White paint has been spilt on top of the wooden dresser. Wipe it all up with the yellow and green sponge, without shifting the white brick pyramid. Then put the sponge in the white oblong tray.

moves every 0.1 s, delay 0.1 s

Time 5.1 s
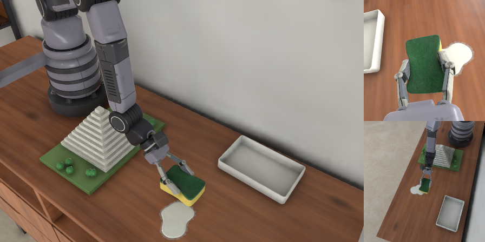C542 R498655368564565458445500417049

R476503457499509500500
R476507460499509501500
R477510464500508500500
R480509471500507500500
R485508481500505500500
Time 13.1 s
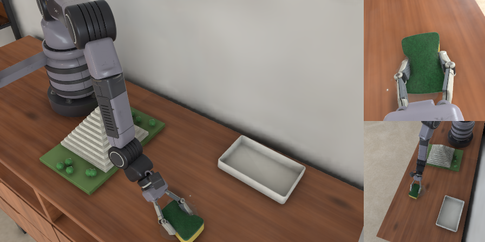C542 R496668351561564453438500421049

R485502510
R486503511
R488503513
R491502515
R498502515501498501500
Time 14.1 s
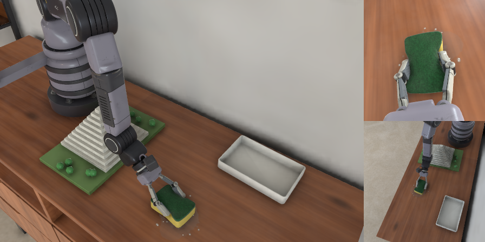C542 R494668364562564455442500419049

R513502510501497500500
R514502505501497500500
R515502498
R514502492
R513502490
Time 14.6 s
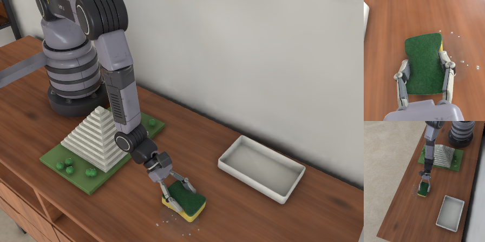C542 R501668366564564458445500416049

R513501489500499500500
R514495492500498500500
R514487496500497500500
R517474502500496500500
R520466507501494501500
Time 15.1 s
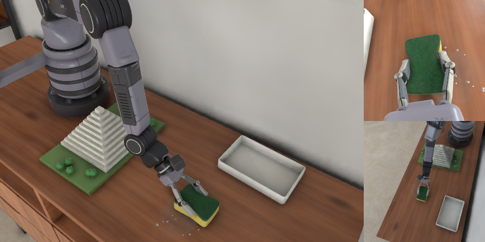C542 R508664362565565460448500414049

R522475511501492501500
R521488512500492500500
R513496508500495500500
hold
R501500500
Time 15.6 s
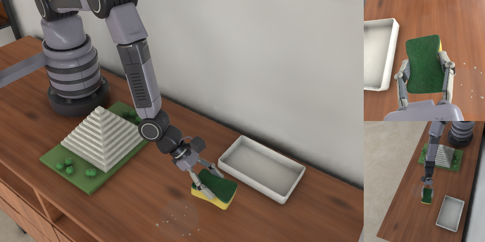C542 R518655367569566468458500409049

hold
R500500500
R498500498
R490502492500502500500
R479505484500506500500
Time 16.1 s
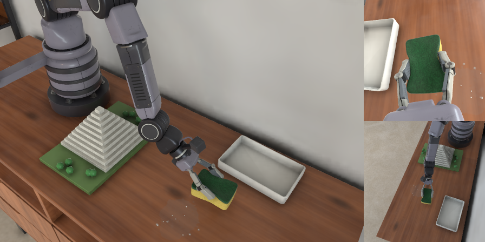C542 R517655366569565468458500409049

R468509476500509499500
R461510472499510499500
R458512472499511500500
R461514476500510500500
R474519485500507500500
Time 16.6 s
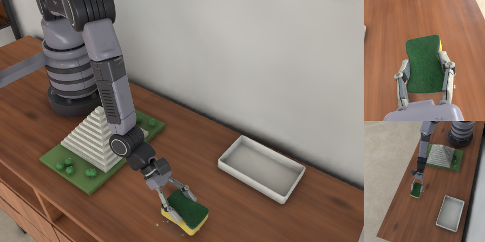C542 R498660353562565456443500418049

R490522494
R503517497500500500500
R508509496
R503504493500501500500
R496503490500502500500
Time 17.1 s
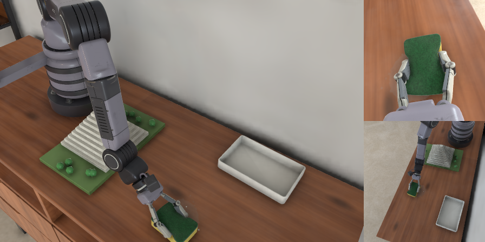C542 R495668349561564454440500420049

R489502493500502500500
R485502499500502500500
R488502508
R494502515501500501500
R503503517501498501500
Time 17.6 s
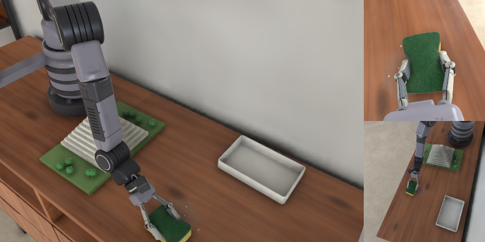C542 R490667349560564452437500422049

R510503515501497501500
R515502510501496501500
R517502504
R513502495
R507502487500500500500
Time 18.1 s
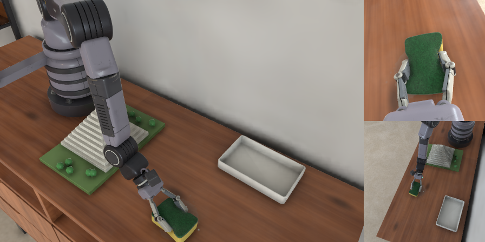C542 R495668353561565455441500420049

R498502485500502500500
R491501487500503500500
R486501491500503500500
R484502498500503500500
R487502507
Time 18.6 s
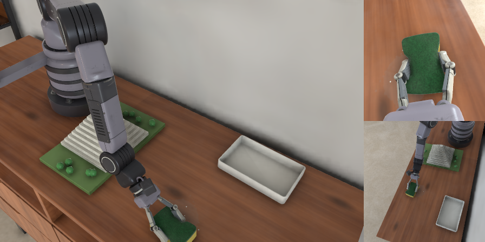C542 R492668347560564452438500422049

R493502514501499501500
R501502517501497501500
R508502517501497501500
R514502511501497500500
R517502504500497500500
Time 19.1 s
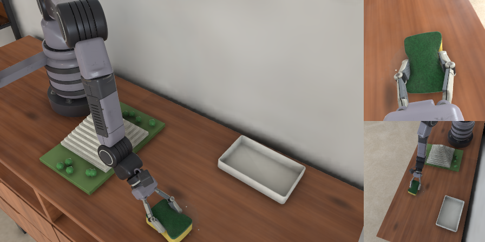C542 R492668353561564453439500421049

R514502496
R508502489
R500502485501502500500
R493501486501503500500
R489501491500503500500
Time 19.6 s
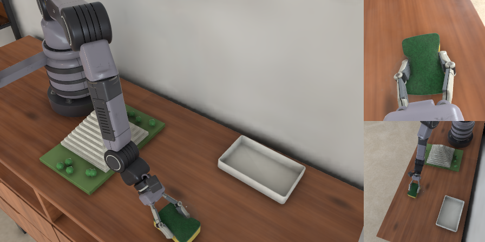C542 R495668349561564454439500420049

R489502497
R499502504500500501500
R510502510501498501500
R515502513501496501500
R517502514500495500500
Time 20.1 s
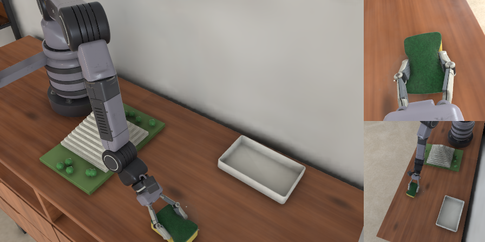C542 R495668349561564454439500420049

R518502515500495500500
R516502515501496500500
R510502510
R505502505
hold
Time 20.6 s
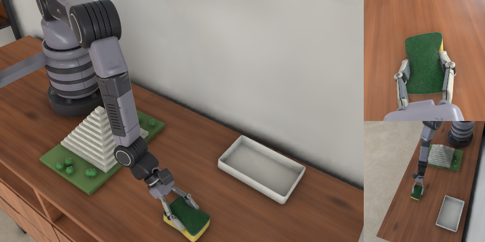C542 R502668355564564457444500417049

hold
hold
hold
hold
R508502506500498501500
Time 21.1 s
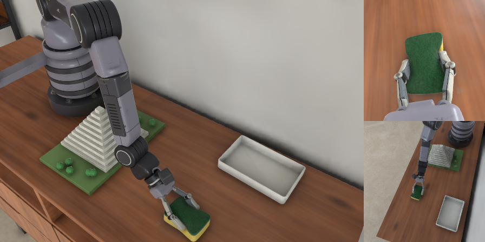C542 R502668355564564457444500417049

R513502507500497501500
R510502500
R503502492501500500500
R494501491501502500500
R488501495500503500500
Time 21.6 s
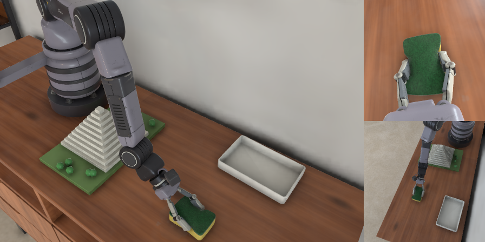C542 R505668354564564458445500416049

R487502503
R490502511
R498502516501498501500
R505502518501496501500
R512503514501496500500
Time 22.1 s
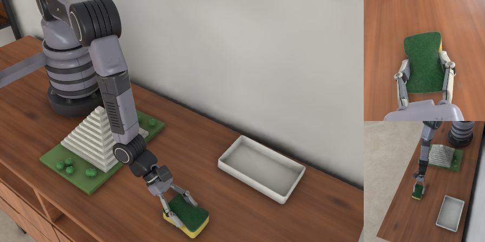C542 R501668357564564458445500416049

R516502508500497500500
R515502499
R511502491
R504501487501501500500
R496501485501503500500
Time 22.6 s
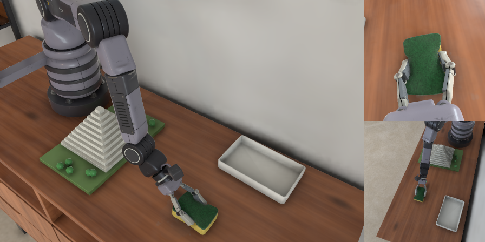C542 R507668357565564460448500415049

R489502487500503500500
R485502493500503501500
R485502503
R488502510
R496502515500499500500
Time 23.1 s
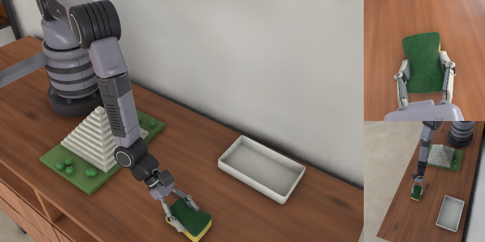C542 R501668354563564457444500417049

R504502517501497500500
R511502515501496501500
R515502510
R515502501500498500500
R512502492
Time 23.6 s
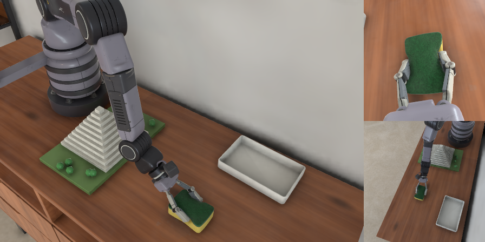C542 R505668360565564459447500415049

R505502487501501500500
R497501485501502500500
R490501487500503501500
R487500491500503501500
R494489498500501500500
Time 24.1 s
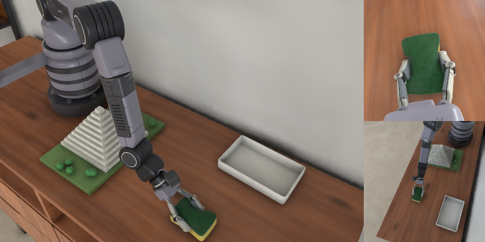C542 R504668353564564458445500417049

R505477505500497500500
R520470512500493501500
R531470519501490501500
R539480525501487501500
R543492529500485501500
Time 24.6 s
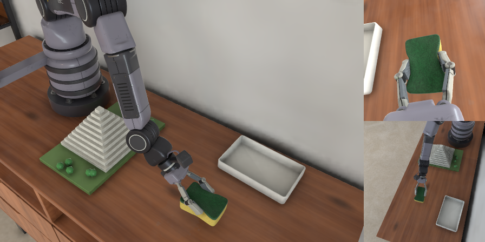C542 R513655359568565466455500411049

R543498531500484501500
R542499533501484501500
R541499536501485501500
R539499537500485501500
R538499538500485501500
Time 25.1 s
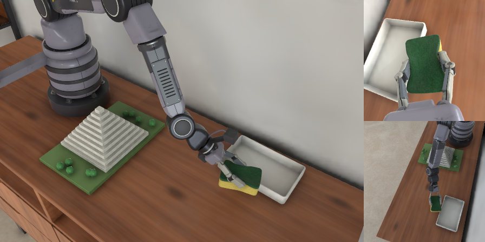C542 R536654377573567487482500402049

R535499537500486501500
R529499532500488501500
R520499524500491501500
R510499512500495500500
hold
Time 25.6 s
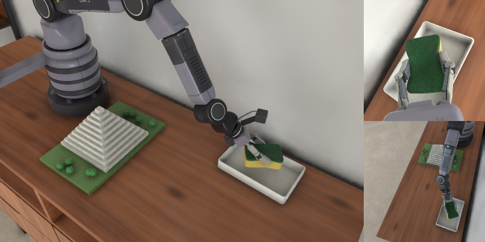C542 R552654393573569503504500400049

hold
R500500500
R500501500
R500508500
R500515500
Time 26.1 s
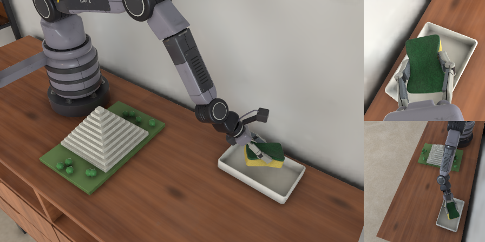C542 R552654393573568503505500400049

R500519500
R501520500
R501518500
R500515500
R500508500
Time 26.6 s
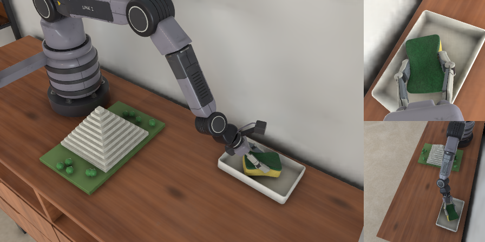C542 R552664394573568503505500400049

hold
R500501500
hold
R500501500500500500530
hold
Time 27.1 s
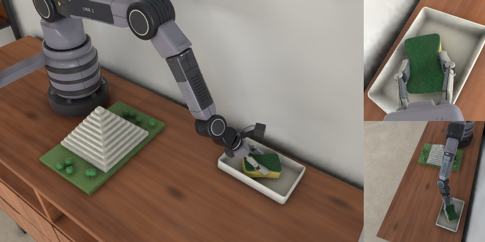C542 R552665393573568503505500400049

hold
hold
hold
hold
hold
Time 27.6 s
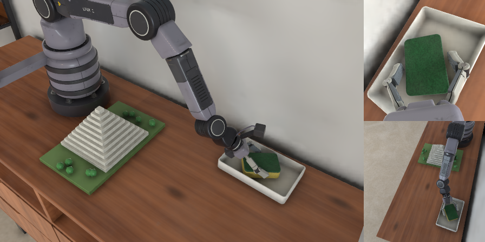C542 R552666394573568503505500400079

hold
R500498500
R497488500
R494476499
R490466496
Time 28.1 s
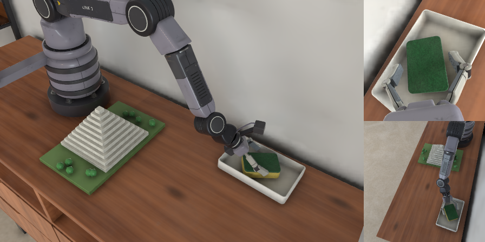C542 R551662393573568503505500400079

R486459494500501500505
R481457488500502500500
R476460483500502499508
R475463482500502499500
R474462482500502499504
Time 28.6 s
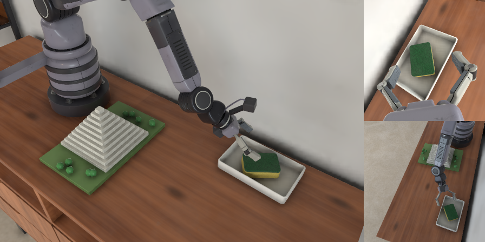C542 R541640387574567501502500400087

R474462483500502499500
R476465485501502499503
R480472488501502499500
R486480491
R493489496
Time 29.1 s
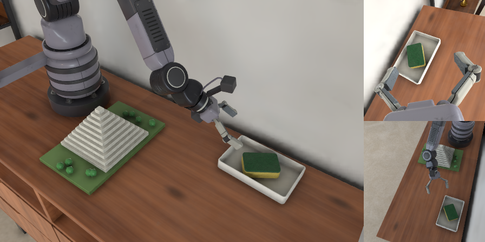C542 R529622379575566499498500400092

R498497499
hold
hold
hold
hold
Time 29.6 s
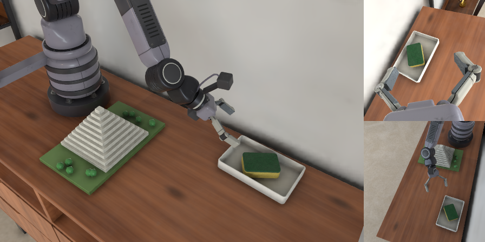C542 R528620379575566499498500400092

hold
hold
hold
hold
hold
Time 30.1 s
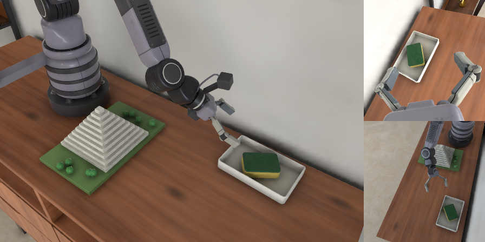C542 R528620379575566499498500400092

hold
hold
hold
hold
hold
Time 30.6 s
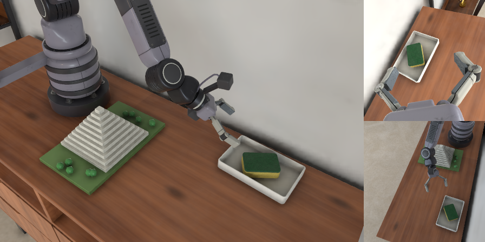C542 R528620379575566499498500400092

done
